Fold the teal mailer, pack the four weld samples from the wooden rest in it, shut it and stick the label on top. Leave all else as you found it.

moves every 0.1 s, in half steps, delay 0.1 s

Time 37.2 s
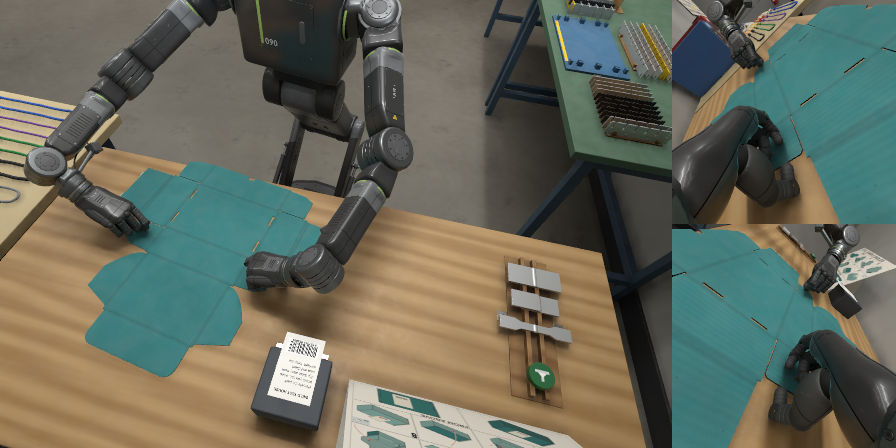C555 R386694374516599494592483464015t517526607i517568607m506543574r490540566l478539560e375641455 L468694341484599506592517464014t517474606i517432608m506457574r490459566l479461560e533641393

R512498498 L491498507
R510490499 L493490505
R510480499 L493480505
R512472498t501502499 L491472505500500502500t500498499e505488495
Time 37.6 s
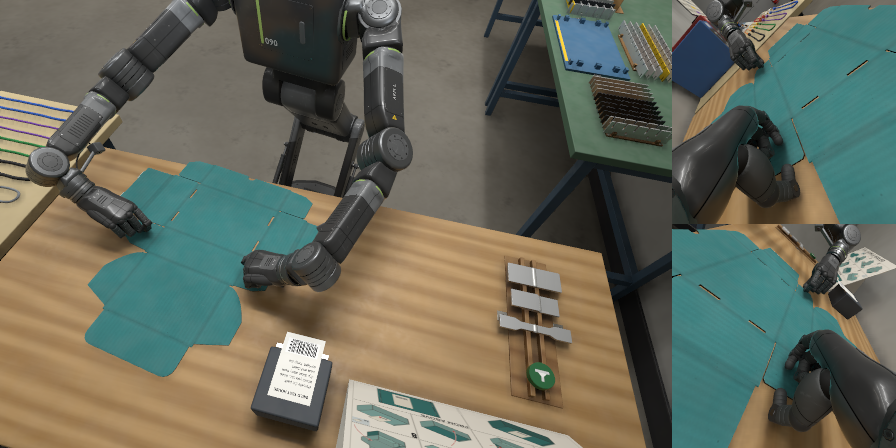C555 R387693373516599494592483464016t517524608i517568607m506543574r490540566l478539560e375641455 L467693342484599506592517464016t517475608i517432608m506457574r490459566l479461560e533642393

R514468498t501503498e492486497 L489466508t500497498
R520466495t500504497 L485466510t500496497
R523464493t500506497 L480466513t500495497
R529468492 L472468514t500494497
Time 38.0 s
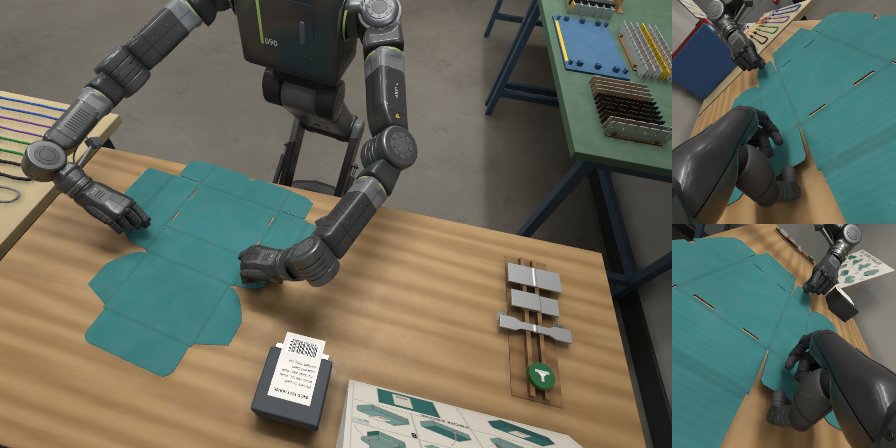C555 R388688373515599494592483464018t518523608i517568607m506543574r490540566l478539560e373639456 L466688342484599506592517464018t517477608i517432608m506457574r490459566l479461560e535640392

R535472489500498498500t499507497 L466472517t500493497
R541480487 L460478519
R544488484t500508497 L456488520t500493499
R546496482t500506500 L456496520
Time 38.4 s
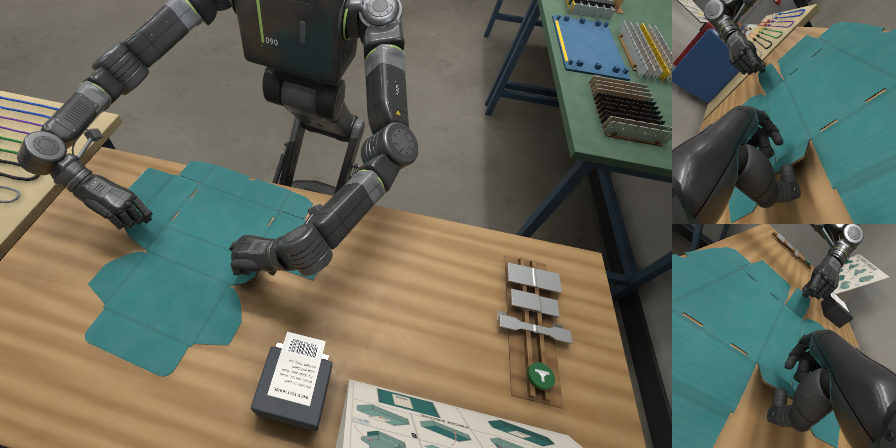C555 R392681371516599493592483464016t517525604i517568607m506543574r490540566l478539560e373637455 L462681344484599505592517464015t517475604i517432608m506457574r490459566l479461560e534638392

R544504484 L458504518t501496503
R540508485t501501505 L460510515
R537512487t501497506 L462514515t502502506
R535516487499500496500t501493508 L466518515502500502500t501507508
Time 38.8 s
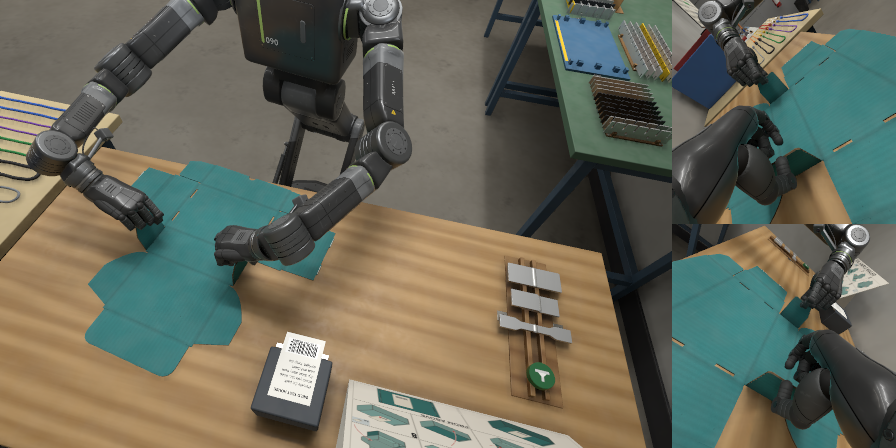C555 R401678368516598493592482465006t517535599i517568607m506543574r490540566l478539560e376637452 L454678347483598505592518464006t517465600i517432608m506457574r490459566l479461560e531638391

R535510487497500490500t500494504 L466510515503500508500t501507505
R531510492494500487500t500496503 L472508516506500513500t500505503
R529516494494500485500t500497502 L476516515506500517500
R527520492494500483500t500498501 L478520513507500519500
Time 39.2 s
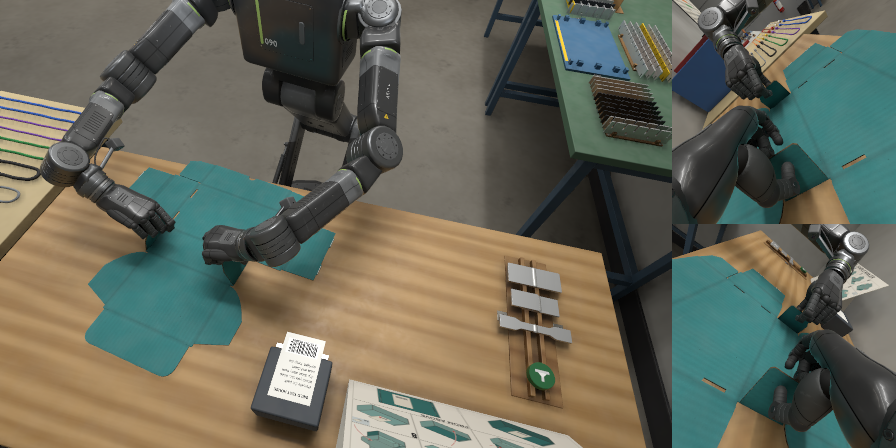C555 R407682365521597492591477465014t517527607i517568608m506544574r490540566l478539560e379640451 L446682350479597508591522464014t518474608i517432608m506456574r490459566l479461560e527640393

R525520493491500481500 L475520511507500519500t500501499
R523520493491500481500t500500499 L477520511507500519500
R521520493494500483500 L479520511506500517500t499499499
R518520496494500487500 L485522510506500513500t499499499
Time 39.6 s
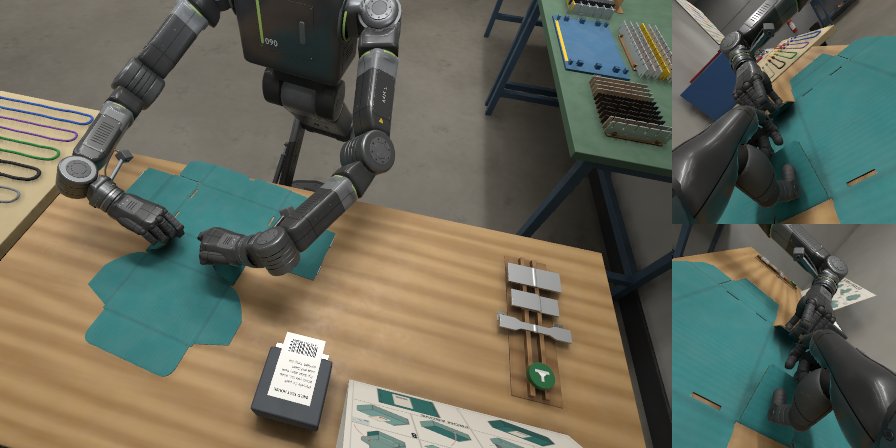C555 R413686363534593487587464466016t517525608i517568608m506544574r490540566l478539560e383644450 L441686352466593513587536466016t518476608i517432608m506456574r490459566l479461560e523645395

R514522498 L487522508503500508500
R508516501t500501499 L493516505t500499499
R504506499t500501499
R502506502500500498500t500502499 Lt500498499
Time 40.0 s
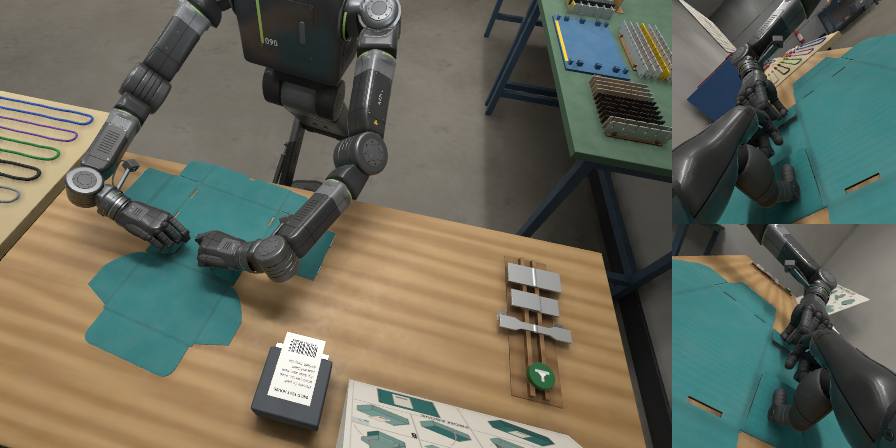C555 R416689362539591485585458467016t517525607i517568608m506544574r490540566l478539560e387646449 L438689353461591515584542467016t517475607i517432608m506456574r490459566l479461560e520647396

hold
R504506501
hold
Lt500498500
R499492504500500502500t500502499 L502492502500500500500
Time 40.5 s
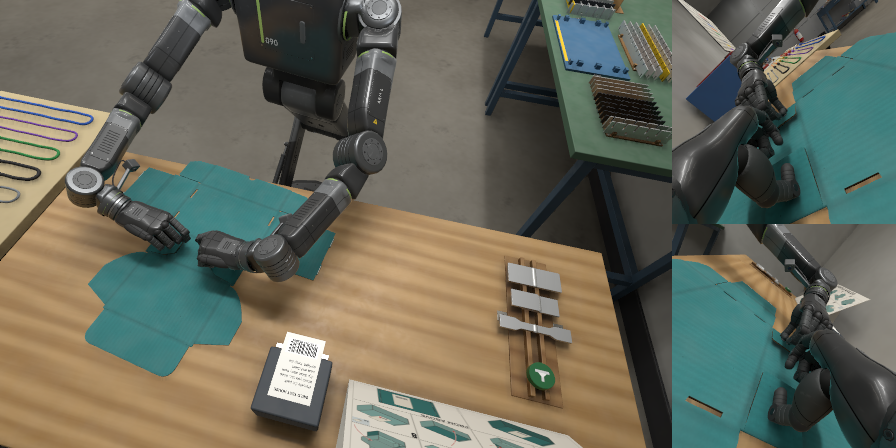C555 R416689362539591485585458467015t517525606i517568608m506544574r490540566l478539560e387646448 L438689353461591514585541467015t517475606i517432608m506456574r490459566l479461560e520647396

R491464507503500506500 L512464498499500496500e525486489
R478438515503500510500e458478518 L526438497497500490500
R471422528504500514500t500501500 L541422503494500487500t500499500
R468426549506500515500t500500501 L556428515494500485500t500501500
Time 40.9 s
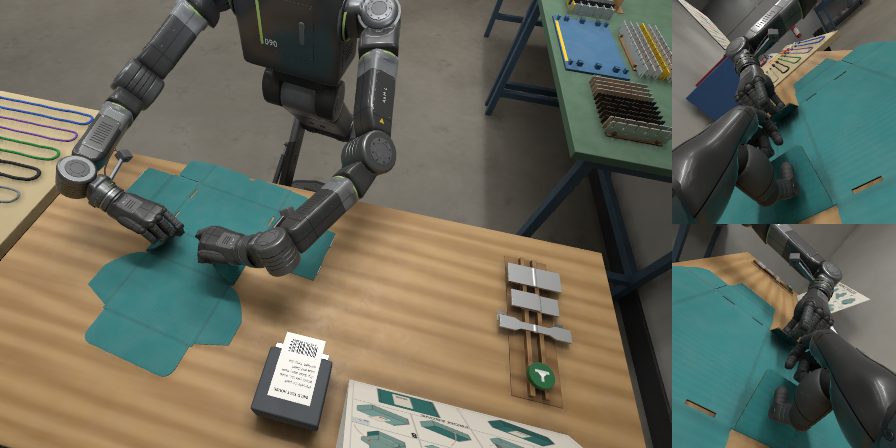C555 R412682363534593487587464466014t517527606i517568608m506544574r490540566l478539560e382644450 L442682352466593513587536466013t517473606i517432608m506456574r490459566l479461560e525644395

R467436569506500515500t500499501 L572436527494500485500
R469456585506500515500 L580456542494500485500
R475476600506500511500 L586476555496500486500
R484494605505500509500 L583494566497500490500
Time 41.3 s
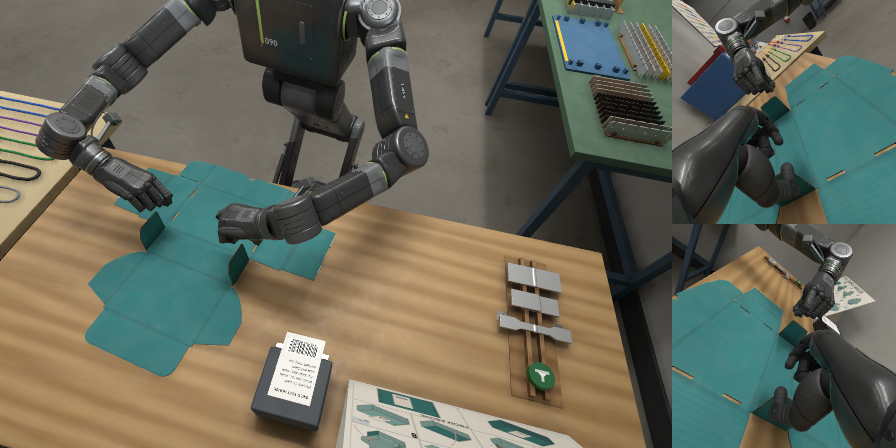C555 R405671378523597490590475465014t517526606i517568608m506544574r490540566l478539560e369641462 L457671358476597508590525465014t517474606i517432608m506456574r490459566l479461560e542641394

R490508608505500505500e450504591 L580506572499500492500
R494514608505498505500 L577514577499502494500
R494518608 L577516577499502496500
R498524605503500504500 L572524575499500496500e589492547
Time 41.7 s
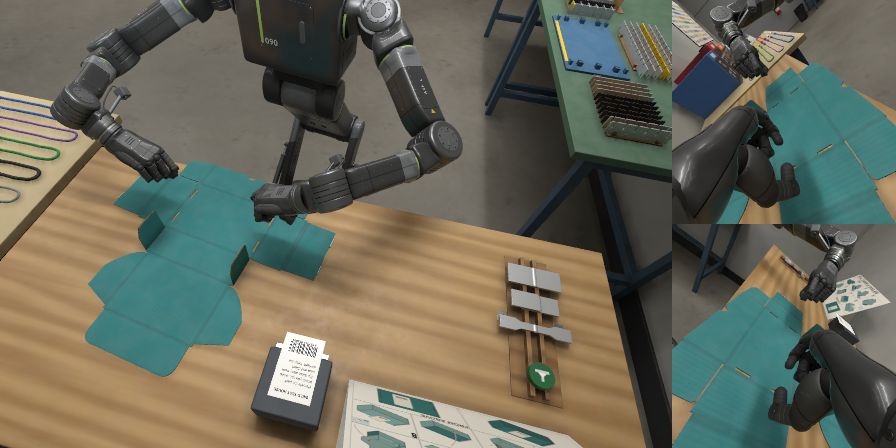C555 R403672400518598493592481465014t517526607i517568608m506544574r490540566l478539560e358642481 L473672373481598506591520464014t517474606i517432608m506456574r490459566l479461560e562643401

R501536603 L568536574499500496500
R506546590 L558546569
R508556574 L544556561
R509560551 L528560545
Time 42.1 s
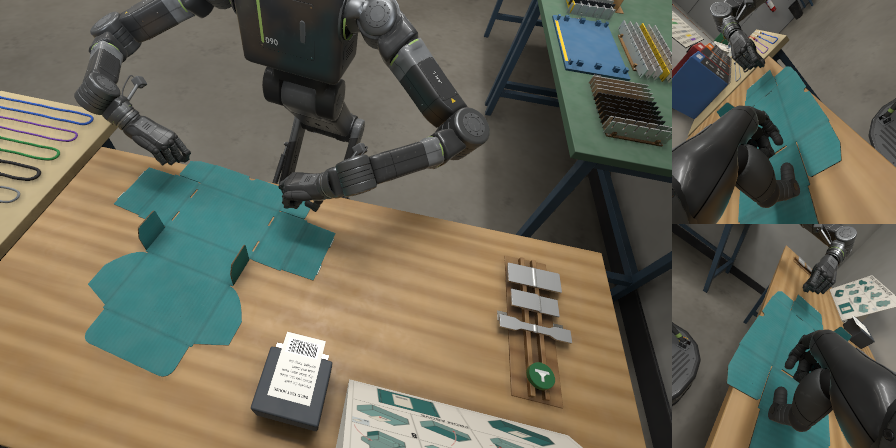C555 R403680419517598493592482464014t517526607i517568608m506544574r490540566l478539560e353642500 L486680387483598505592518464014t517474606i517432608m506456574r490459566l479461560e579641411

R507558525 L511558523
R505544507 L501544508
R502524500 L498524502
R500506498500500502500
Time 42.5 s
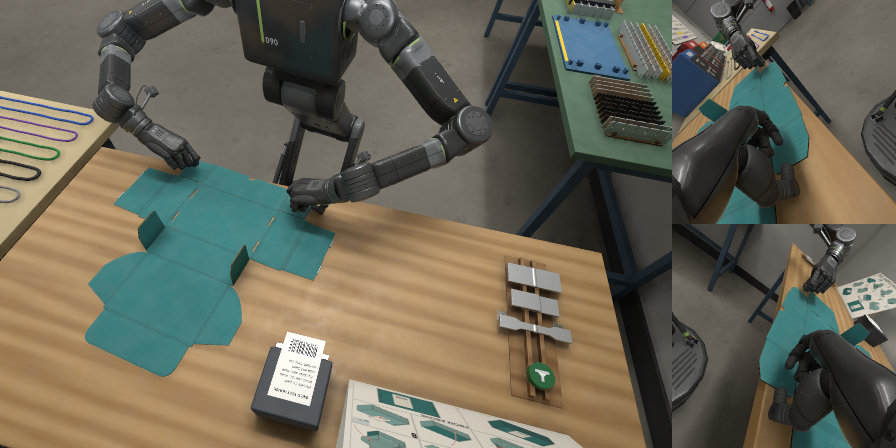C555 R405691425517598494592482464014t517526607i517568608m506544574r490540566l478539560e354644507 L488691392483598506592518464014t517474606i517432608m506456574r490459566l479461560e583644416

R500498500
hold
R500500502 L500500500
R500508500 L500508500
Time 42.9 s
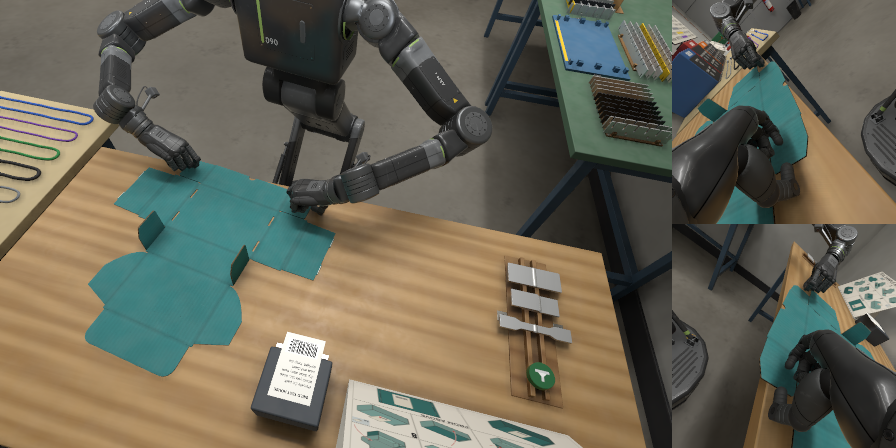C555 R405691424516598494592483464014t517526607i517568608m506544574r490540566l478539560e354644507 L489691392483598506592518464014t517474606i517432608m506456574r490459566l479461560e583644416

R502516500 L498516500
R506512499 L494512503
R510504497 L490504503
R512500496 L489500506
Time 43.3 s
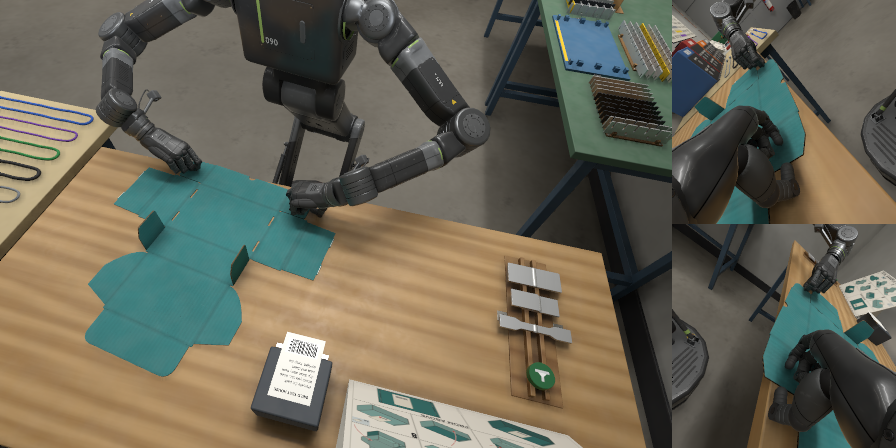C555 R405694424516598494592483464015t517526606i517568608m506544574r490540566l478539560e354645507 L488694392483598506592518464014t517474606i517432608m506456574r490459566l479461560e583645416

R512498496 L488498504
R510490497 L492490503
R510480497 L493480505
R510472497t500502498 L491472505t500497499
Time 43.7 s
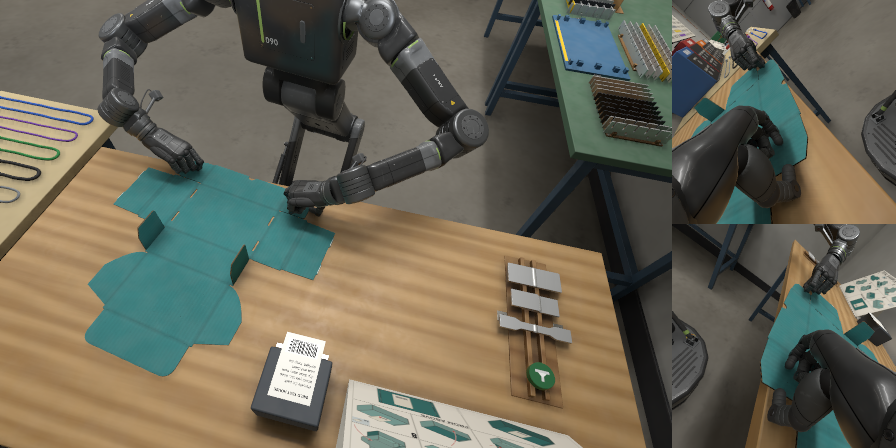C555 R407693424516599494592483464017t518524608i517568608m506544574r490540566l478539560e354646506 L487693392484599506592517464017t518476608i517432608m506456574r490459566l479461560e582645416

R512470496t500503497 L489470508t499497498
R518470496t499504497 L483468508t499496498
R523468493t499505497 L479468511t499495497
R529470492 L473470512t499494497
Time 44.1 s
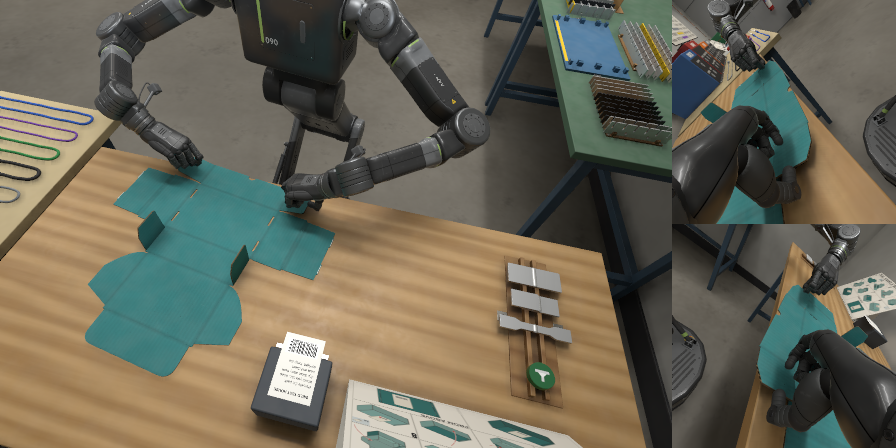C555 R408687423515599494592483464018t518523607i517568608m506544574r490540566l478539560e354644505 L485687393484599505592517464018t518478608i517432608m506456574r490459566l479461560e582644415

R533474490t499506498 L468476514t499492497
R539482487t499507498e503502473 L462482517
R540490485t500507498 L458490518t499492498e473508481
R542498484 L456498518t500493500
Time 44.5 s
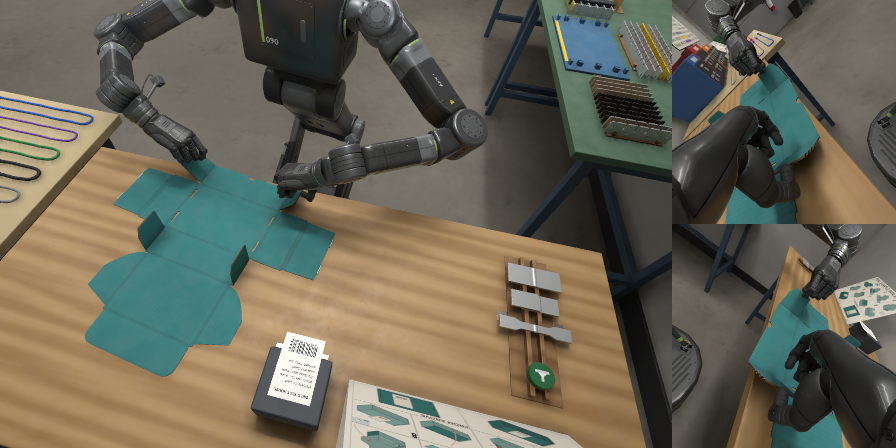C555 R413680421515599493592483464014t516527602i517568608m506544574r490540566l478539560e354643501 L480680395484599505592517464015t516474603i517432608m506456574r490459566l479461560e579644412

R540504483t501503502 L458504516
R538508483t501500505 L460508515t501499505
R538510485t501497507 L461512513t501503507
R534514485499500496500t501493509 L463514513502502502500t501507509
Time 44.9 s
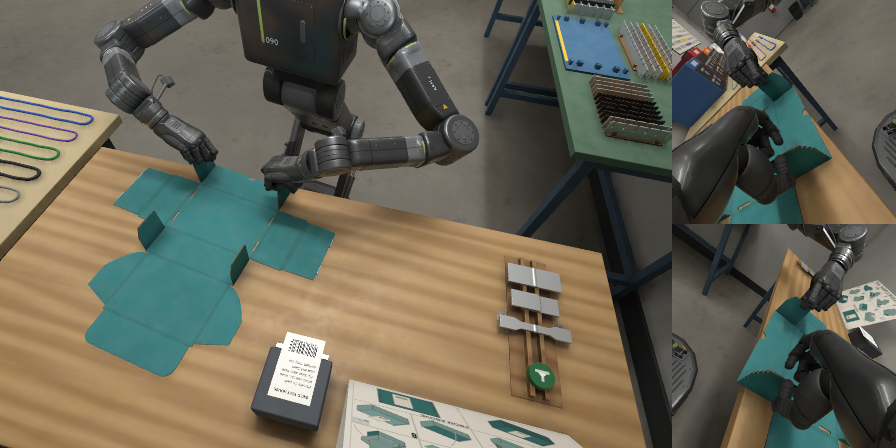C555 R421679418516599493592483464008t517533601i517568608m506544574r490540566l478539560e355645495 L472679398484599505592517464007t517466602i517432608m506456574r490459566l479461560e574645409

R532508486497500490500t501494505 L467508512503500508500t501506504
R529512490494500487500t500495504 L472510514506500513500t501505503
R529518492494500483500 L474518514506500517500t501504502
R527520492494500483500 L475520511507500519500t500502500
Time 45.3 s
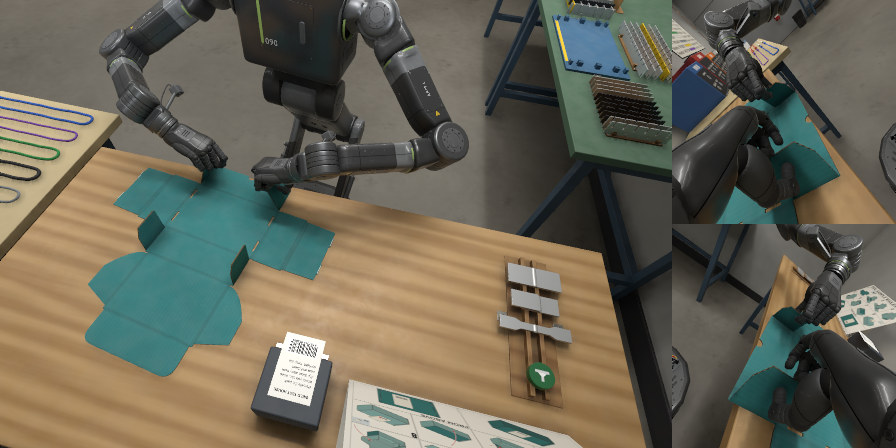C555 R428682415523597491590476465015t517525608i517568608m506544574r490540566l478539560e358649493 L465682400478597509590524464014t518474608i517432608m506456574r490459566l479461560e570649408

R525520493493500481500t500499500 L475520511507500519500
R521520491491500481500t500500499 L477520509509500519500t500500499
R521522493492500483500t500501498 L479522509506500517500t500499499
R517524494494500489500t500502498 L485524508504500514500t500499499
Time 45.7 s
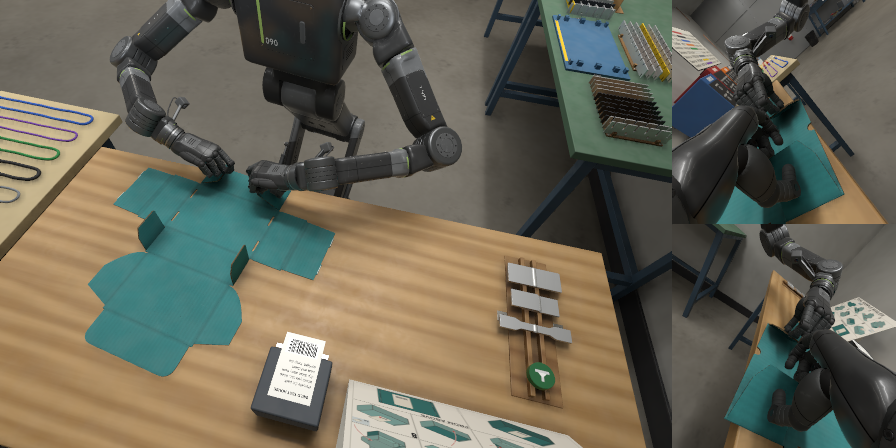C555 R433686413535593487586462466017t517524608i517568608m506544574r490540566l478539560e362655494 L460686403465593514586538466016t518475608i517432608m506456574r490459566l479461560e568655412

R514522496497500492500 L489524508503500508500
R508516497t501502499 L492516503t500499499
Rt500502499 L496506503
Lt499498499
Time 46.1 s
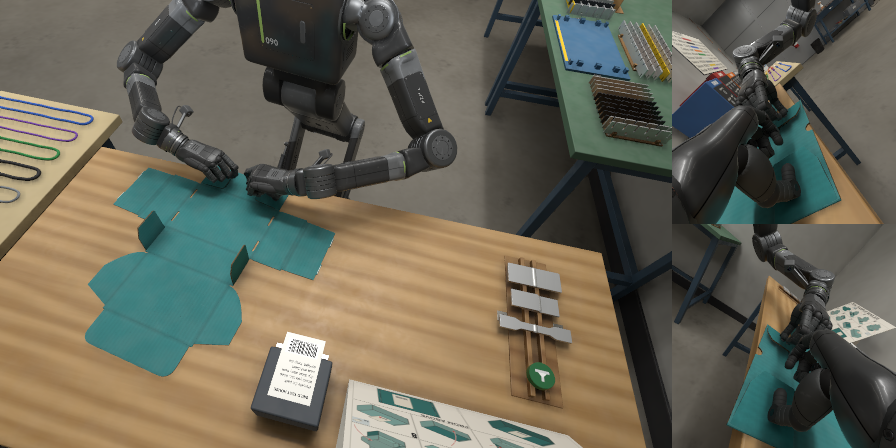C555 R435689412539591485585458467016t517525607i517568608m506544574r490540566l478539560e364659495 L458689403461591515584542467016t518475607i517432608m506456574r490459566l479461560e567659414

hold
Rt501503499
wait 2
R493476505502500502500 L508476497499500496500
R481444509503500508500 L519444491497500490500
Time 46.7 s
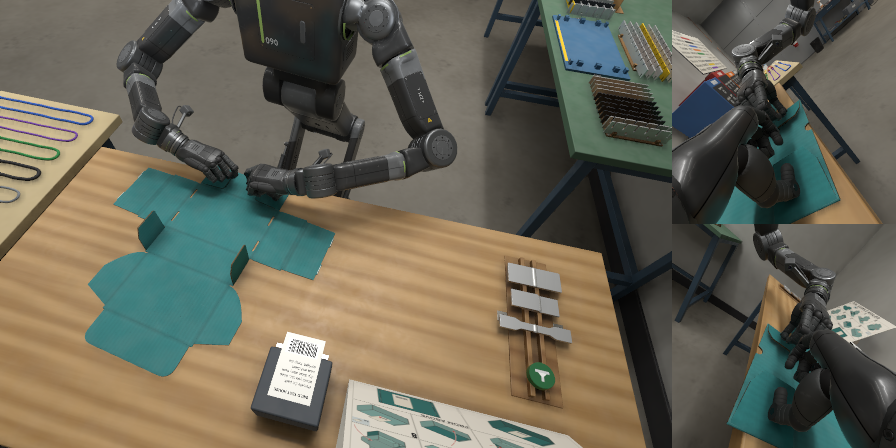C555 R435689412538591485585459467015t517526606i517568608m506544574r490540566l478539560e364659495 L458689404462591515585541467015t517474606i517432608m506456574r490459566l479461560e567659414

R463420509506500513500 L534422481494500487500t500499500
R447420511506500517500t500499501 L547422474494500485500
R425434510506500517500t499499501 L561434456494500483500t501500500e527440478
R406452506506500517500 L572448438494500483500e530442484
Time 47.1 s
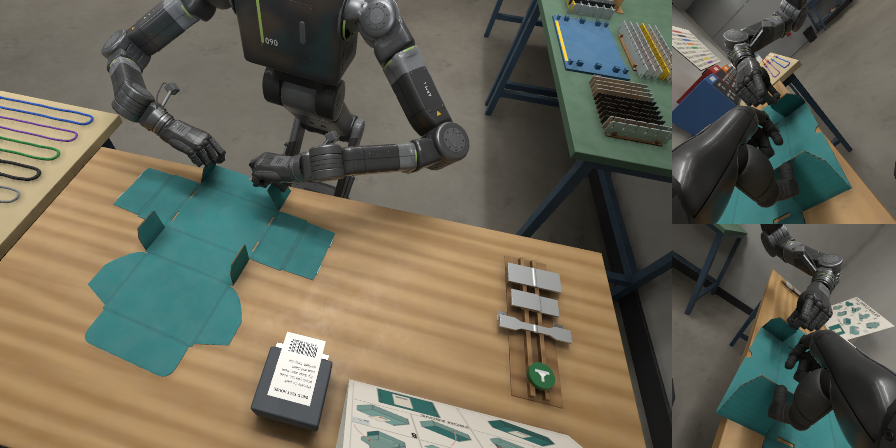C555 R426675414529595488589469465013t518528606i517568608m506544574r490540566l478539560e358650494 L466675399471595511588531465014t517473606i517432608m506456574r490459566l479461560e571650410

R393476498506500513500 L577474425494500485500
R386496491506500511500t500499500 L578496417496500488500
R385508487505500507500e488476504 L575510413497502492500
R385514487503500506500e490480501 L575516411497502494500
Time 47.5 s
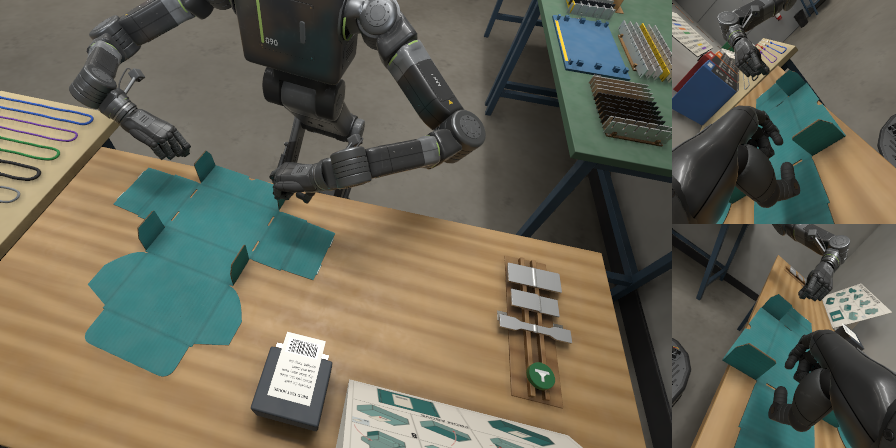C555 R404671414520598492591478464014t517527607i517568608m506544574r490540566l478539560e354642496 L482671383480598507591522464014t518473606i517432608m506456574r490459566l479461560e576641408

R387524485503500506500 L571524412497500494500
R395534484503500506500 L565534415
R413552479 L551552427499500496500
R435568478 L534568439
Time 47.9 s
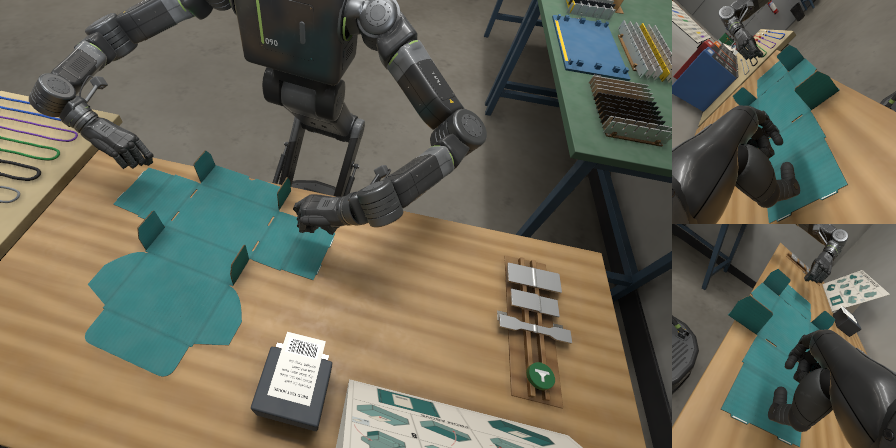C555 R381677410517598494591481464015t517526607i517568608m506544574r490540566l478539560e353640495 L496677365482598507591519464014t518473606i517432608m506456574r490459566l479461560e576640407

R466572484 L516570466
R489560493 L502560488
R500536500 L498536500
R500512502498500502500 L500512502
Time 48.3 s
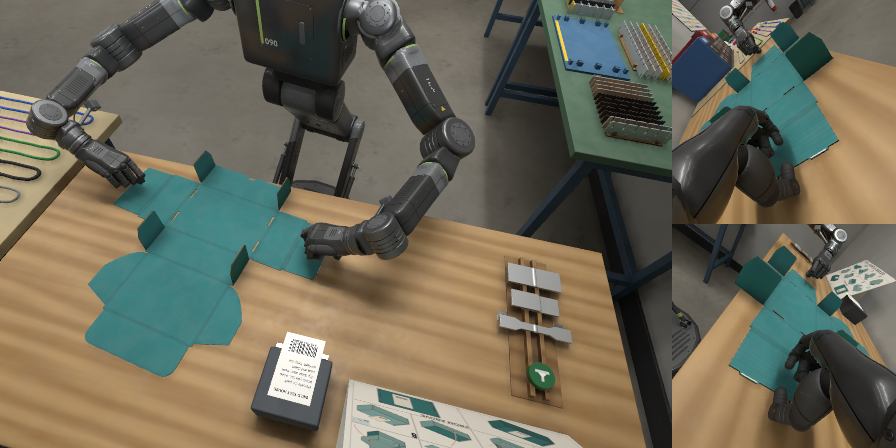C555 R374691407517598494591482464015t517526607i517568608m506544574r490540566l478539560e356644491 L499691358483598507591518464014t518473606i517432608m506456574r490459566l479461560e571644406

hold
hold
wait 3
R502496500
hold
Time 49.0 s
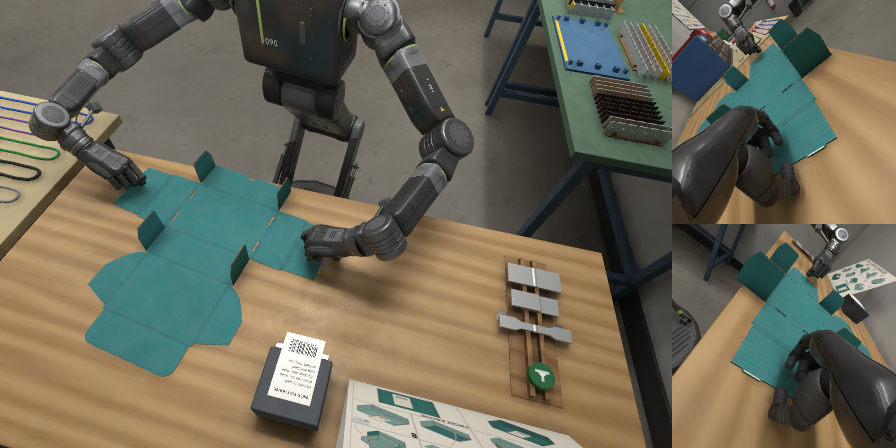C555 R374691407517598494592482464015t517526607i517568608m506544574r490540566l478539560e356645491 L499691358484598506591518464014t518473606i517432608m506456574r490459566l479461560e571645406

hold
hold
R502508502 L498508502
R502516500 L497516504
R506514499 L495514507
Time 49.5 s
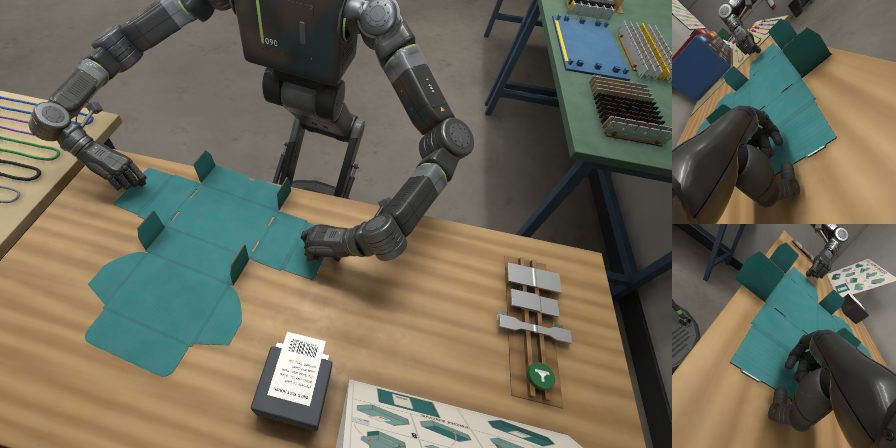C555 R375692407517598494592482464015t517526607i517568608m506544574r490540566l478539560e356645490 L499692358484598506591518464014t518473606i517432608m506456574r490459566l479461560e571645406

R510504497 L493504505e500496498
R512500498 L491498505
R514498496 L489498508
R514490498500498500500 L489490508t499500500
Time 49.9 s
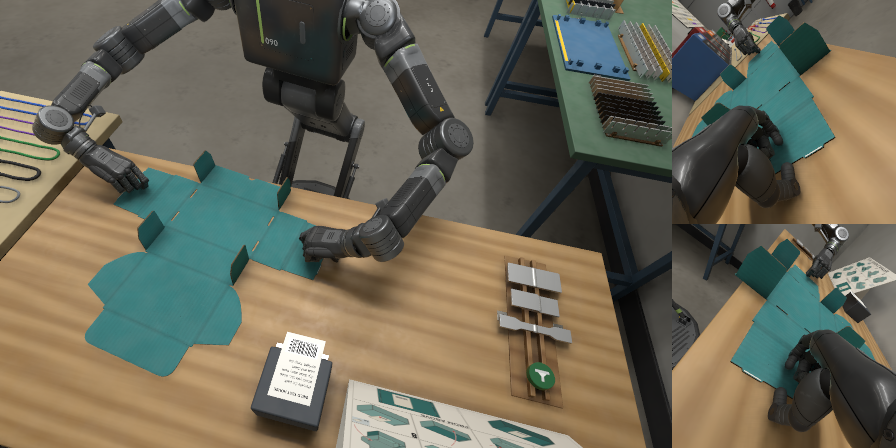C555 R375693406516598494592483464016t517525607i517568608m506544574r490540566l478539560e357646490 L498694359484599506592517464015t518474606i517432608m506456574r490459566l479461560e570645406

R514482498t500502499 L489480508
R514474496t500504498 L487472506t499497499
R516468496t499505497 L485468508t499496498
R520466495t499507496 L481468511t499495497
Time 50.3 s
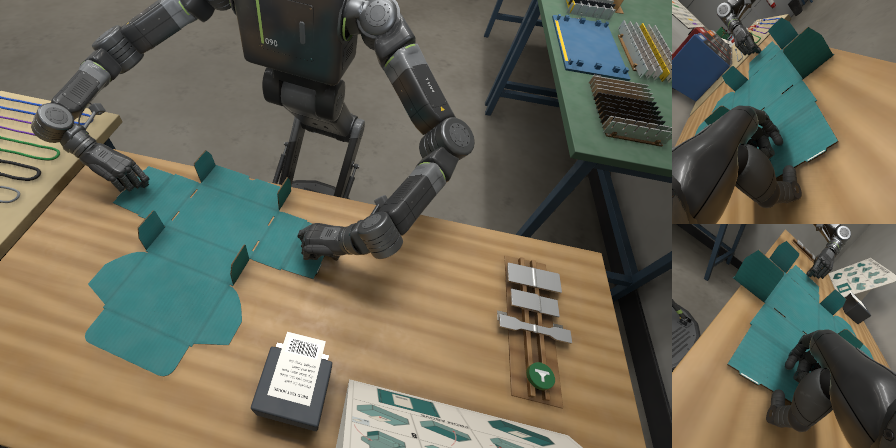C555 R376691406516599494592483464019t518522609i517568608m506544574r490540566l478539560e356645490 L497691359484599506592517464018t518478609i517432608m506456574r490459566l479461560e571644406

R523468493e495488495 L477468511t499493496
R529474490t499509495 L474472514t499492495
R533478490t499509496 L468478514t499491495
R539484487t499510496 L464484517t499490496
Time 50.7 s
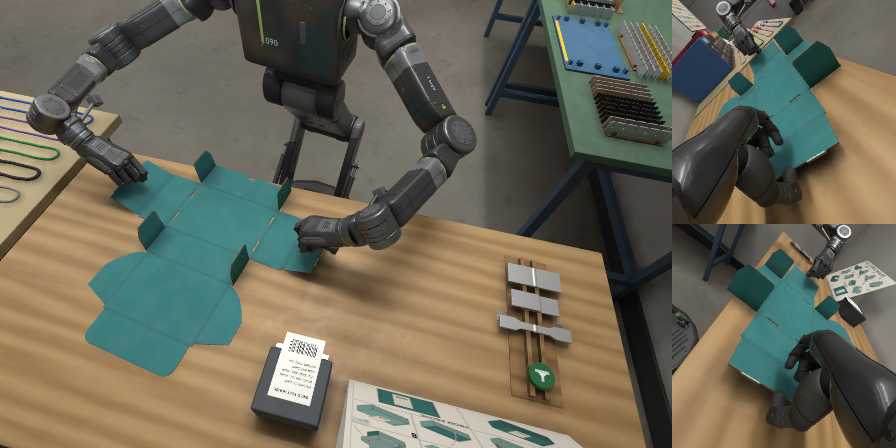C555 R378684405515599494592484464019t518522607i517568608m506544574r490540566l478539560e355643489 L495684360484599506592517464019t517479607i517432608m506456574r490459566l479461560e571643405

R541490487t499510497 L460490517t499489496
R540498485t499509499 L460498517
R536506485t500507501 L462504515t500492499
R525512489t501504503 L473512510t501495502
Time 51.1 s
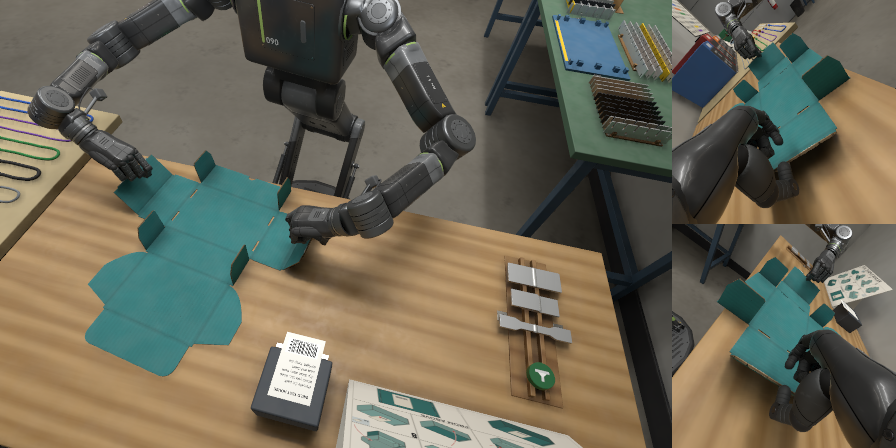C555 R384679403516599493592483464011t516529600i517568608m506544574r490540566l478539560e355642487 L490679362483598505592517464012t516471601i517432608m506456574r490459566l479461560e569642404

Rt501500506 Lt501499504
R494520501t501495508 L504520497t501503507
R479524509t501492510 L521522491t501506509
R460522515t501490510 L540520485t501509510
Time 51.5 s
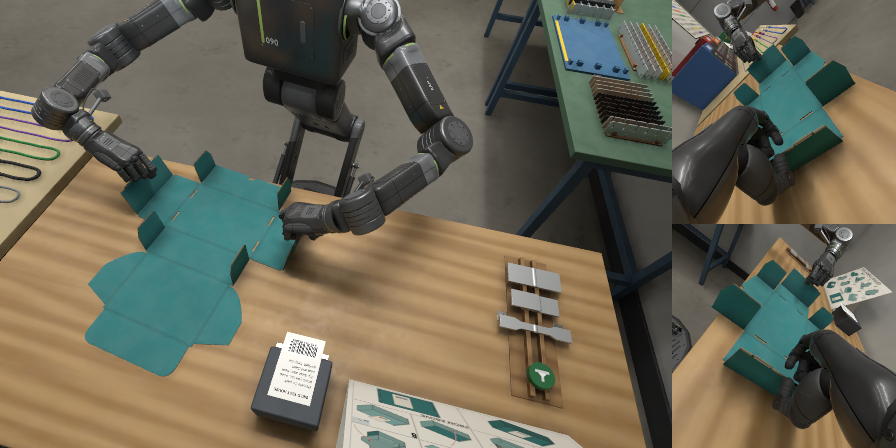C555 R386678402516598493592482465004t517537598i517568608m506544574r490540566l478539560e356642487 L487679363483598505591518464004t516463597i517432608m506456574r490459566l479461560e568642403

R454512518t501489509 L546510482t501511511
R462480515t501490508 L538480485t502510509
R477440509t500495503 L523440491
R500416502t500500499 L500416502t500500499e507464489
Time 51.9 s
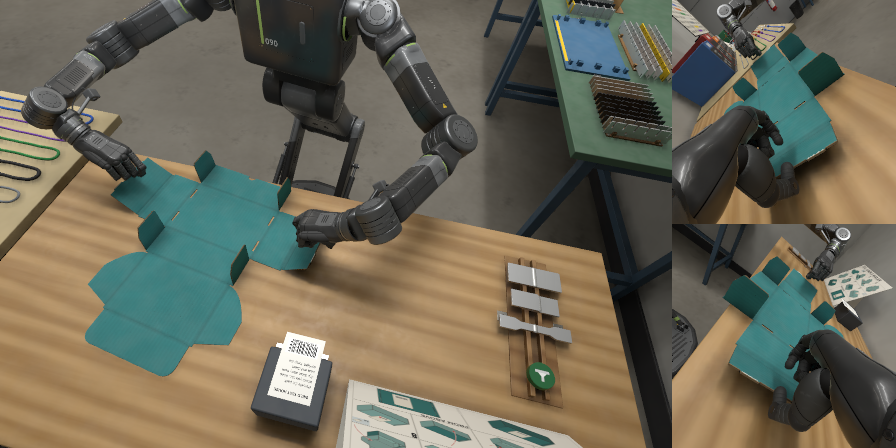C555 R378679405517598494592482465016t518525608i517568608m506544574r490540566l478539560e355641489 L495679360483598507591518464015t517474608i517432608m506456574r490459566l479461560e572641405

R520420497t500503497 L483418510t499498497
R520446497 L483448510
L493480505
hold
